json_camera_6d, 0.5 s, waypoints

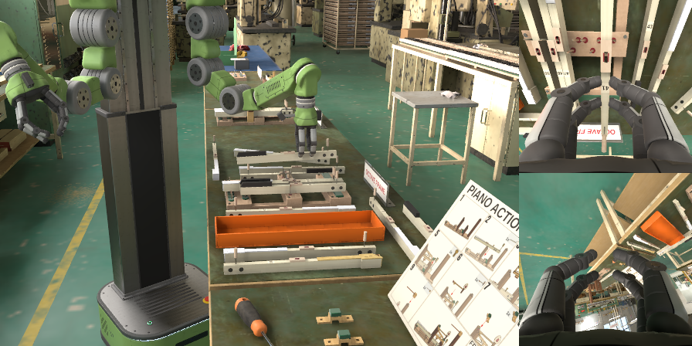R -482 -96 1223, 50 86 1, 73 -44 52, 22, tips 18 -19 146, 18 19 146, -18 19 146, -18 -19 146. L 148 -68 1694, 3 94 34, -9 -33 94, 6, tips 18 10 146, 18 -11 146, -18 -11 146, -18 11 145. Base. Camera 634, 0 -94 -34
{"right": {"position": [-0.482, -0.096, 1.223], "rotation": [-0.455, 0.253, 0.854, 0.734, -0.437, 0.520], "gripper": 0.022, "thumb": [0.018, -0.019, 0.146], "index": [0.018, 0.019, 0.146], "middle": [-0.018, 0.019, 0.146], "ring": [-0.018, -0.019, 0.146]}, "left": {"position": [0.148, -0.068, 1.694], "rotation": [-0.995, 0.057, -0.077, -0.091, -0.332, 0.939], "gripper": 0.006, "thumb": [0.018, 0.010, 0.146], "index": [0.018, -0.011, 0.146], "middle": [-0.018, -0.011, 0.146], "ring": [-0.018, 0.011, 0.145]}, "base": [0.000, 0.000, 0.000]}

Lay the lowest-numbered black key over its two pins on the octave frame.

{"right": {"position": [-0.481, -0.096, 1.223], "rotation": [-0.456, 0.253, 0.853, 0.734, -0.436, 0.521], "gripper": 0.022, "thumb": [0.018, -0.019, 0.146], "index": [0.018, 0.019, 0.147], "middle": [-0.018, 0.019, 0.147], "ring": [-0.018, -0.018, 0.147]}, "left": {"position": [0.148, -0.056, 1.697], "rotation": [-0.996, 0.051, -0.078, -0.090, -0.327, 0.941], "gripper": 0.000, "thumb": [0.018, -0.016, 0.130], "index": [0.018, 0.025, 0.121], "middle": [-0.018, 0.025, 0.121], "ring": [-0.018, -0.026, 0.121]}, "base": [0.000, 0.000, 0.000]}
